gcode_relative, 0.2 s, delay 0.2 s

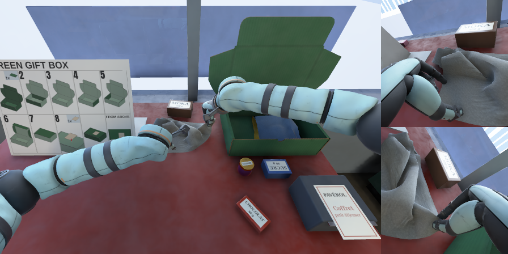R 671 -65 845, 0 -1 -100, 92 40 -1, 0, tips 13 31 105, 14 42 105, 6 38 53. L 597 74 823, 29 -36 -89, -78 -63 0, 31, tips 12 -10 104, 13 -69 105, 5 -37 62. Base. Head 0 30. Camera 214 0 1269, 72 0 -70, 0 -100 0

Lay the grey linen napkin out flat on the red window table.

T2 G91 G1 X0.2 Y0.0 Z-2.8 A0.0 B0.0 C0.0 S31.0
